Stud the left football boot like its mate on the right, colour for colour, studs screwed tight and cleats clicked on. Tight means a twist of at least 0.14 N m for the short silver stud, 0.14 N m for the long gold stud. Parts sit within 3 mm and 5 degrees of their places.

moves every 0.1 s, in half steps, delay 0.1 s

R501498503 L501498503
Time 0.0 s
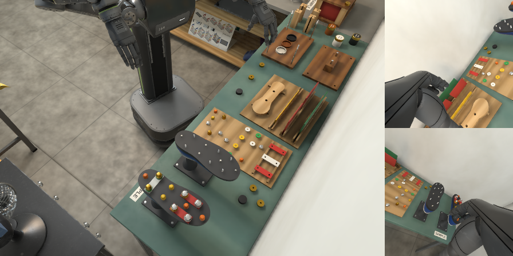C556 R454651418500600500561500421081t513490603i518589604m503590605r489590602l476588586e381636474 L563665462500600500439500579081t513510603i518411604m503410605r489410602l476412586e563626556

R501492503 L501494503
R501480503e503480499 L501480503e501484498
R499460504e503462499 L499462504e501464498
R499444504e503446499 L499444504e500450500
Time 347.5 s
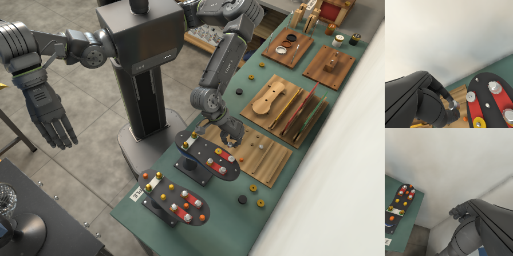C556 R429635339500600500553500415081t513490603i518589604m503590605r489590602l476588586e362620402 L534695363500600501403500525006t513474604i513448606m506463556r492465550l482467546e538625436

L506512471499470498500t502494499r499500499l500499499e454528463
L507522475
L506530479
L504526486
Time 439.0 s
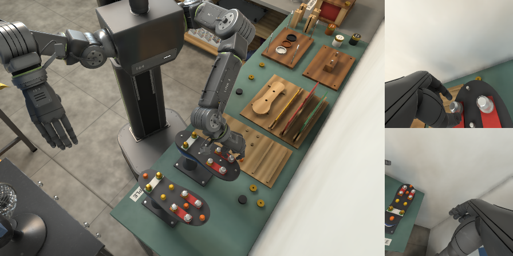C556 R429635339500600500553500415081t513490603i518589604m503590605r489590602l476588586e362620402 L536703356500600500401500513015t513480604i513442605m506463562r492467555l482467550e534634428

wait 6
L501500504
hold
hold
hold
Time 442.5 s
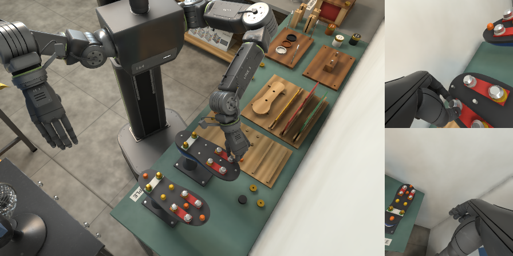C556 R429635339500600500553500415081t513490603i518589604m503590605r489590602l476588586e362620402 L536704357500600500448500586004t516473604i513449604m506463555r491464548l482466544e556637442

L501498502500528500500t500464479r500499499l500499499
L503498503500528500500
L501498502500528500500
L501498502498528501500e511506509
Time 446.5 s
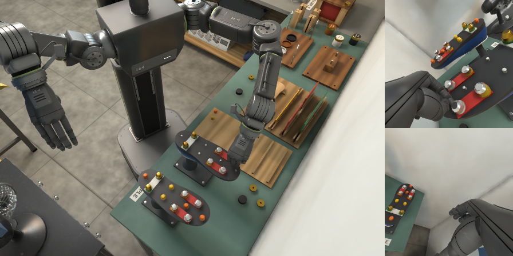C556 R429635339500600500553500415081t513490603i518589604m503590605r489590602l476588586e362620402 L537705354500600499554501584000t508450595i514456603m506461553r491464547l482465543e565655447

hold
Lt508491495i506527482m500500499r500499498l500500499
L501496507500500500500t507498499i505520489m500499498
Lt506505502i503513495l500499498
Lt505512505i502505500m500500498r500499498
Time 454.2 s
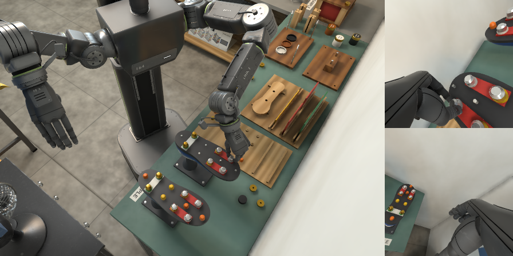C556 R429635339500600500553500415081t513490603i518589604m503590605r489590602l476588586e362620402 L537705357500600500446500584003t519472604i513449605m506463553r491466548l482466543e556638442

L501498502500528500500
L501496502500528500500t496465479r500499499
L500498503500528500500
L498498501498528501500t494465480i508536476
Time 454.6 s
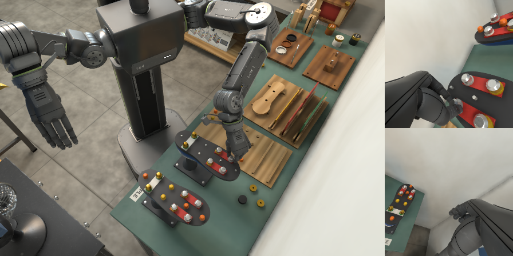C556 R429635339500600500553500415081t513490603i518589604m503590605r489590602l476588586e362620402 L537705357500600500460500592003t521471604i513450605m506462553r492465547l482465543e558638444

L498496501498528501500
L498496501500522500500t492466480
L498496501500516500500
L498498501500512500500
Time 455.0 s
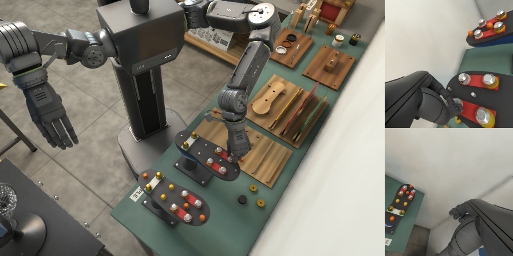C556 R429635339500600500553500415081t513490603i518589604m503590605r489590602l476588586e362620402 L537705357501600500473500596003t522471603i513449605m506462553r492464547l482465543e560640446

L498498501498512501500t490466480i508537475
L500498503500498500500
hold
Lt488466480
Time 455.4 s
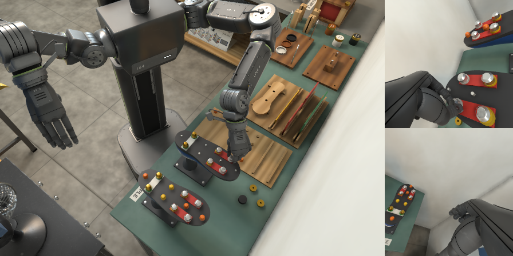C556 R429635339500600500553500415081t513490603i518589604m503590605r489590602l476588586e362620402 L537705357501600500475500597003t522471603i513449605m506462553r492464547l482465543e561640446

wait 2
Lt493471485i506530483
Lt495490497i502511496
Lt500501500i500499500
Lt499501500i500499500
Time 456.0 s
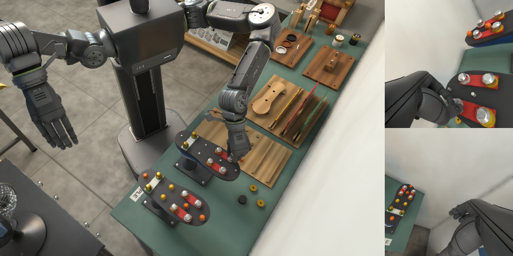C556 R429635339500600500553500415081t513490603i518589604m503590605r489590602l476588586e362620402 L537705357501600500474500597004t522472604i513449605m506462553r492464547l482465543e560640446

Lt499502500i500499500
Lt499502500i500499500
Lt497506500i500495500m500500501r500501501l500501501
Lt494507500i500493499m500499503r500502503
Lt493505501i500496500m500500504r500501505l500501503
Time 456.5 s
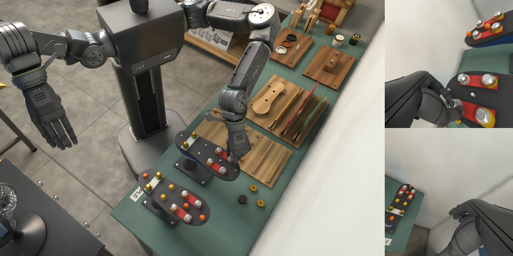C556 R429635339500600500553500415081t513490603i518589604m503590605r489590602l476588586e362620402 L537704357501600500474500597009t522475604i513445606m506462553r492465547l482465543e560640446

Lt494502501i500499500m500500505l500501503
L501496504m499500504r500500502l501501505
L504478507t498500500m499501504r500500502
L512456516498500501500m500500502l500500503
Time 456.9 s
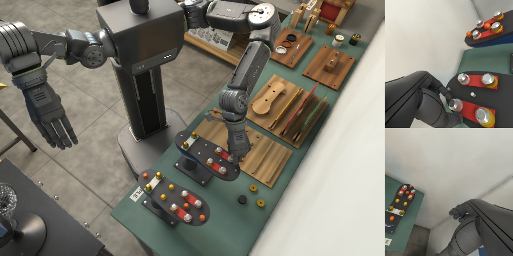C556 R429635339500600500553500415081t513490603i518589604m503590605r489590602l476588586e362620402 L537704357501600500474500597016t514480605i513441605m506462558r492466552l482467547e561640446

L531444542498496501500r500500502
L553448570500494503500m500500501r500500502l500500501e539476572
L567484587500490503500e546484587
L570528590500490500500r500500501e547506581
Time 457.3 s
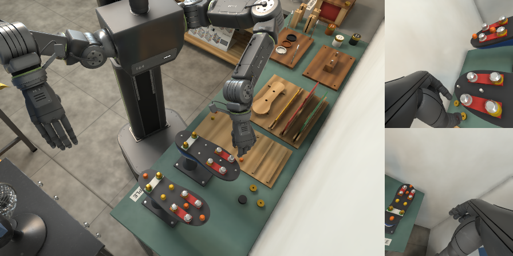C556 R429635339500600500553500415081t513490603i518589604m503590605r489590602l476588586e362620402 L541697362500600500473500596016t513480605i513441605m505462560r492466554l482467550e564637453

L556578573500488500500m500501501
L539612551502488499500
L523630533503488500500
L514632522501488502500m500500501e511566482
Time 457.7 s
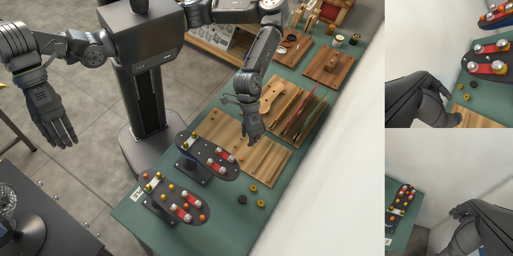C556 R429635339500600500553500415081t513490603i518589604m503590605r489590602l476588586e362620402 L551706374500600499466501594016t513480605i513441605m505463562r492466555l482467550e571640464

L509616516500490500500e506560479
L506598513500492500500e503550482
L505582512e501548483
L504574510e500544484
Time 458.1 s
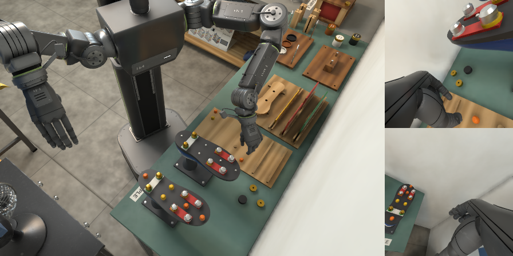C556 R429635339500600500553500415081t513490603i518589604m503590605r489590602l476588586e362620402 L553726377500600500461500592015t513480605i513441605m505464562r492466555l482467550e573650461

L501566507
L501556504
L501538504
hold
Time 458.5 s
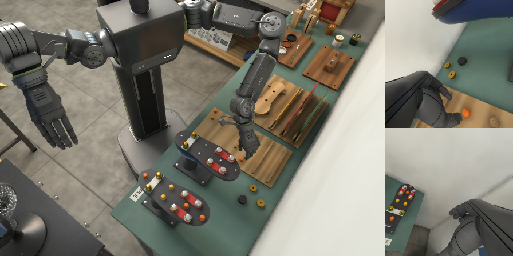C556 R429635339500600500553500415081t513490603i518589604m503590605r489590602l476588586e362620402 L553738378500600501460499592015t513480605i513441605m505464563r492466555l482467550e573657459

hold
hold
hold
L501514502
L501528502
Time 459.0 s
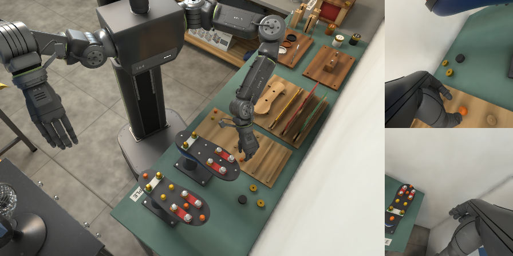C556 R429635339500600500553500415081t513490603i518589604m503590605r489590602l476588586e362620402 L554741378500600500460500592015t513480605i513441605m505464563r492466555l482467550e573659459

L500536503
L500534503
L500528503
L498524501
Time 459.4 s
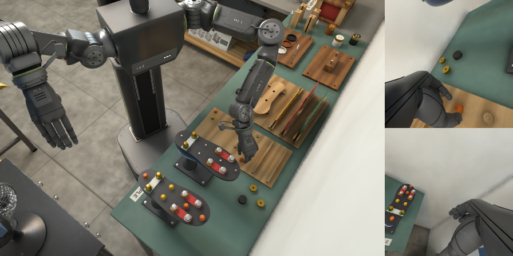C556 R429635339500600500553500415081t513490603i518589604m503590605r489590602l476588586e362620402 L554746378500600500460500592015t513480605i513441605m505464563r492466555l482467550e573662458

L498516501
hold
hold
Lt499497500i500503500
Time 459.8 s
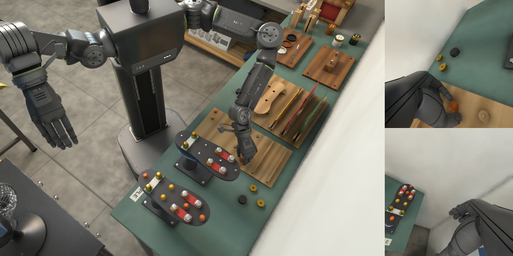C556 R429635339500600500553500415081t513490603i518589604m503590605r489590602l476588586e362620402 L554749378500600500460500592015t513480605i513441605m505464563r492466555l482467550e572665457

Lt499495500i500505500
Lt500495500i500505500
Lt500495500i500506500
Lt500495500i500506500
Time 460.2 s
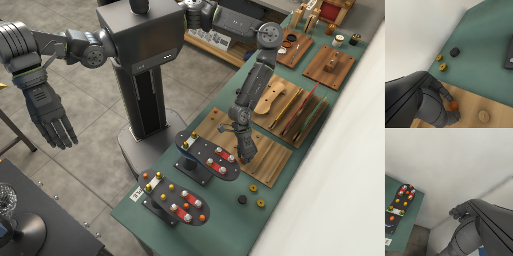C556 R429635339500600500553500415081t513490603i518589604m503590605r489590602l476588586e362620402 L554749378500600500460500592009t513476605i513445606m505463563r492466555l482467550e572665457

Lt500495500i501506500
Lt500499499i501503499
Lt500495498i501507497m500500499r500500499l500500499
Lt501494498i501508497m500500497r500500497l500500498
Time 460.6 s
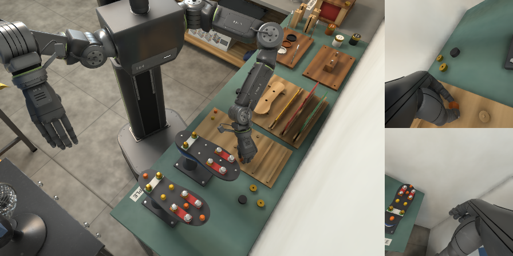C556 R429635339500600500553500415081t513490603i518589604m503590605r489590602l476588586e362620402 L554749378500600500460500592005t513474605i513448606m505463563r492466555l482467550e572665457

Lt501493498i501506498
Lm500500497r500500498l501500498
Lm500500497r500500498l501499498
hold
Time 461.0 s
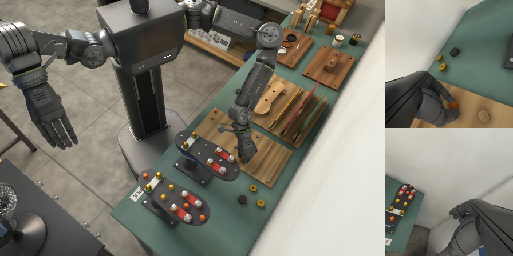C556 R429635339500600500553500415081t513490603i518589604m503590605r489590602l476588586e362620402 L554749378500600500460500592004t513473604i513449605m505463559r492466552l482467547e572665457

hold
Re503498497 L500478503m500500498r500499499l500500499e500482500
L500452503499498498500e502466506
L497416500e502448509
L496392498500496500500e501432513
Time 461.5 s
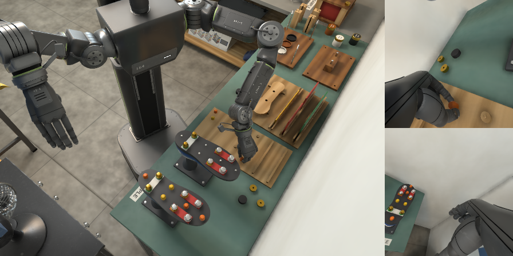C556 R429635339500600500553500415081t513490603i518589604m503590605r489590602l476588586e362620402 L554746378500600500460500592004t513473604i514449605m505463556r492465550l482466546e573662458

L490376495500488500500e496426511
L489368494500478500500e491424508
L488364492500474500500e486426502
L486364491500474500500e480428499
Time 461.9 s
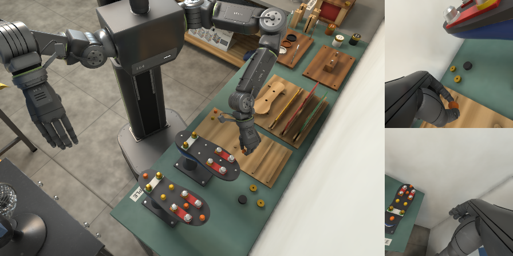C556 R429635339500600500553500415081t513490603i518589604m503590605r489590602l476588586e362620402 L553727377500600499454501589004t513473604i514449605m505463556r492465550l482466546e572651460

L480362486500474500500e475428493
L472368480500472500500e465432480
L452390463500472500500e451444453
L429420442500474500500e433456426
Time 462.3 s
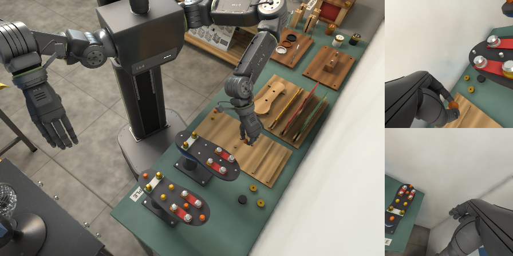C556 R429635339500600500553500415081t513490603i518589604m503590605r489590602l476588586e362620402 L550705374500600499441501581004t513473604i514449605m505463556r492465550l482466546e569639459

L413458427501474502500e413466403
L409486423500474500500e401476398
L418504433500480500500e410492411
L434514448499486498500e428506430
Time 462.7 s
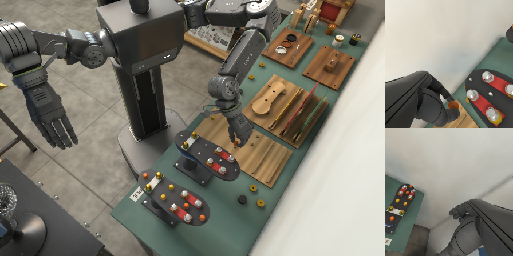C556 R429635339500600500553500415081t513490603i518589604m503590605r489590602l476588586e362620402 L537695363500600500429500571004t513473604i514449605m505463556r492465550l482466546e556632445

L453524464e451518450
L469530477e469522464
L484524488e482516479
L492514497
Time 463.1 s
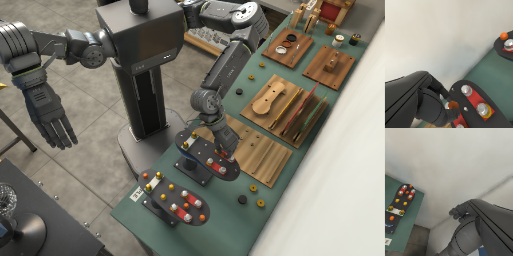C556 R429635339500600500553500415081t513490603i518589604m503590605r489590602l476588586e362620402 L528698355500600500425500566004t513473604i514449605m505463556r492465550l482466546e546634436

hold
L500500503
hold
hold
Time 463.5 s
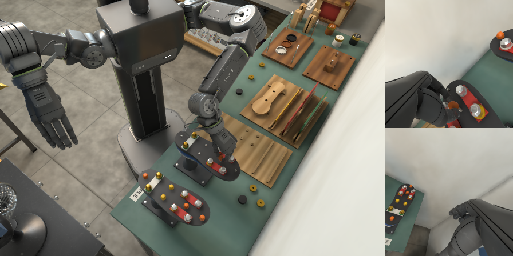C556 R429635339500600500553500415081t513490603i518589604m503590605r489590602l476588586e362620402 L527700355501600500425501566004t513473604i514449605m505463556r492465550l482466546e545634435

L503502503
L503508503501498502500
L503512503
L501514504
L501514504
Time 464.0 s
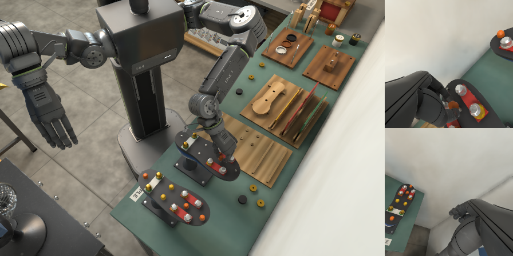C556 R429635339500600500553500415081t513490603i518589604m503590605r489590602l476588586e362620402 L527702355500600500425500566004t513473604i514449605m505463556r492465550l482466546e545635434

L500516503
L500516503
L500514503
hold
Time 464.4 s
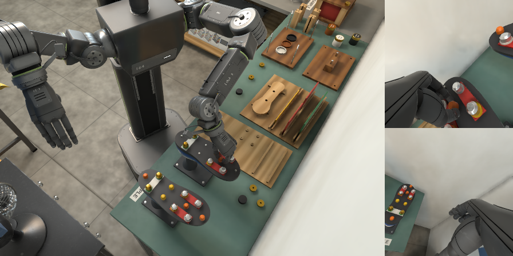C556 R429635339500600500553500415081t513490603i518589604m503590605r489590602l476588586e362620402 L527704355500600500424500565004t513473604i514449605m505463556r492465550l482466546e545637434

hold
hold
Lt502494499r500500499
hold
